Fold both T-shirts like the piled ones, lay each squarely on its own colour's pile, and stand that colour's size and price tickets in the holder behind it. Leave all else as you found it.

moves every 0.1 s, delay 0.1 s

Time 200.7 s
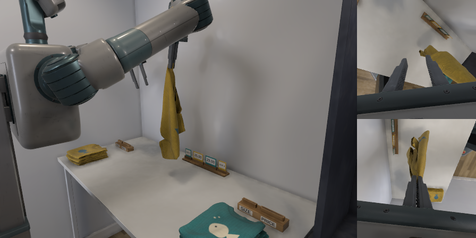C513 R489498539487598516423500436002e510455446 L445526581533592479594466498050e339480588

R503496494495499496500 L494521497482484494500
R503497495497499497500 L497526492480486495500
R503498495497499497500 L499528491479487495500e481527502
R502498495 L499529490478487495500e482526501
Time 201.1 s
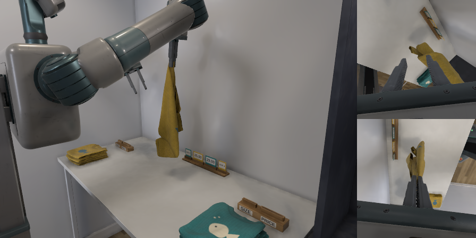C513 R491498537491599511424500435002e508453448 L443534580544583465589462524050e331488588

R501498495498499498500 L499529491478487495500
R501498495498499498500 L499528491478487495500
R501498495497499498500 L499527491478488495500
R502498495497500498500 L499527492479488495500
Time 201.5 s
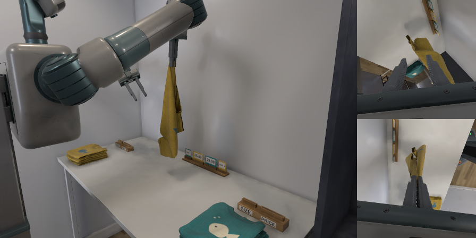C513 R491497537493599508424500435002e507452449 L443542578553572455583464542050e324496587

R502498496498500498500 L499527493479488495500
R502498496498500498500 L500526493480488495500
R502498496498499498500 L500525493480488495500
R502498495498499498500 L500524493481488496500
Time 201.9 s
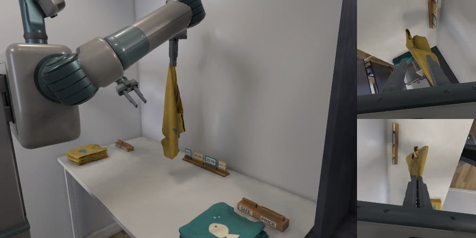C513 R492497536495600506424500434002e505451450 L443551576564557448575471559050e319504586

R502498495498499498500 L499524494481489496500
R501499496498499498500 L499523495482489496500
R501499496498499498500 L499522495482489496500
R501499496 L499521496483490496500
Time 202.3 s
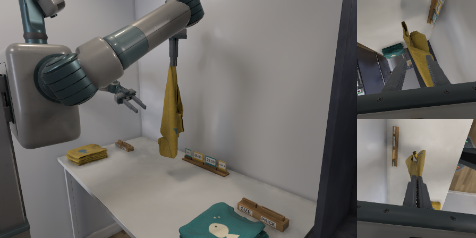C513 R492497535497600503425500434002e504451451 L443559575572543446566481573050e315511585

R501498496498500498500 L499521496484490496500
R502498496 L499520496485491496500
R502498496498500499500 L500519497485491497500e497516497
R501498496498499499500 L499518497486491497500
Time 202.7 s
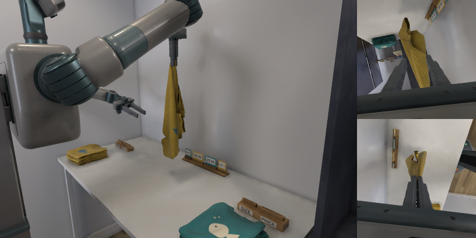C513 R493497535499600502425500434002e504450451 L443566574580530448557491582050e313517583

R501498496 L500516497487492497500
R500498497499499499500 L499513497490494498500
R500499497
hold
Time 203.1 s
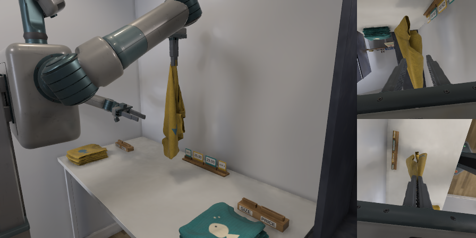C513 R493496535500600500426500433002e503450452 L443570574584522450551500586050e312521582

hold
hold
hold
L500499498
hold
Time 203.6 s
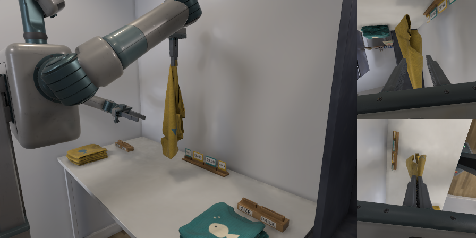C513 R493497534500600500426500433002e503450452 L443571574584521451550500586050e312522582

R500499497 L502498497
R501499497 L502498496
hold
hold
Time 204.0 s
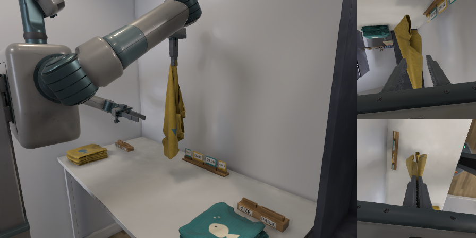C513 R493497534500600500426500433002e503450452 L443570573584521451551500586050e312522582

hold
hold
hold
hold
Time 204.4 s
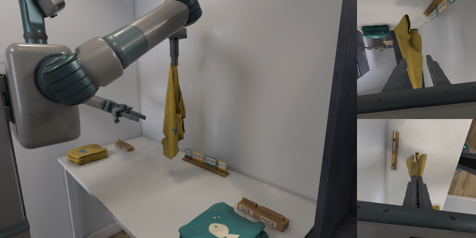C513 R493497534500600500426500433002e503450452 L443570573584521451551500586050e312522582

hold
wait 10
R499499498500501500500
R499499498500502500500
R499499499500503500500
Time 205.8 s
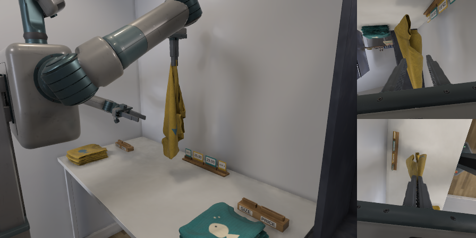C513 R493497534500600500425500434002e503450452 L443570573584521451550500586050e312522582

R499499499500505500500
R498499500500506500500
R498499500500507500500
R498500500500508500500
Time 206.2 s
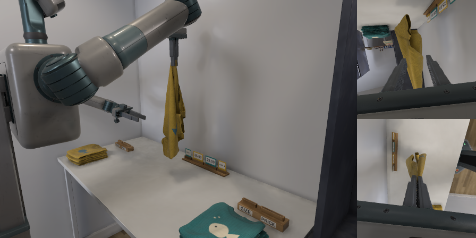C513 R493497535500600500422500438002e502450452 L443570573584521451550500586050e312522582

R498500500501509500500
R498500501501511499500
R498500501501512499500e495497504
R497500502500513500500
